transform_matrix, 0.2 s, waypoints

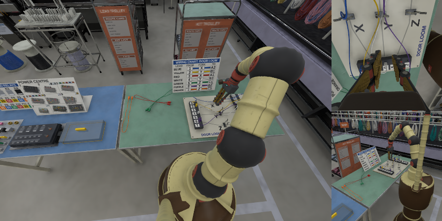R 482 -320 180, -9 25 -96, -98 15 13, 26. Base. Head -13 57. Camera 46 175 896, 52 -12 -84, -22 -98 0
matrix: -0.173 -0.980 -0.094 0.482 -0.958 0.145 0.246 -0.320 -0.228 0.133 -0.965 0.180; gripper: 0.026
base: 0.000 0.000 0.000
head: -0.219 0.999

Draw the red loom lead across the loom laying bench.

matrix: -0.173 -0.981 -0.091 0.481 -0.957 0.146 0.251 -0.319 -0.233 0.130 -0.964 0.181
base: 0.007 0.055 -0.001
head: -0.224 0.998
